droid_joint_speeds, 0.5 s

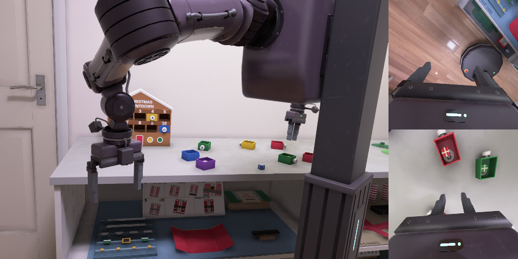R joints 56 104 -89 98 -58 12 90, 266 -547 86, 1 14 -99, 8 99 14, 38. L joints -51 74 28 123 -75 -22 110, 270 387 72, 0 0 -100, 0 -100 0, 110. Torso joints 767. Base. Camera -324 771 372, 66 -72 -20, -73 -68 6

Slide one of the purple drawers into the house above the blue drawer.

[-0.10, 0.01, -0.17, -0.56, -0.05, 0.42, 0.35, 0.65, 0.00, 0.00, 0.00, 0.00, 0.00, 0.00, 0.00, 0.00, 0.000, 0.000, 0.000, 0.000]
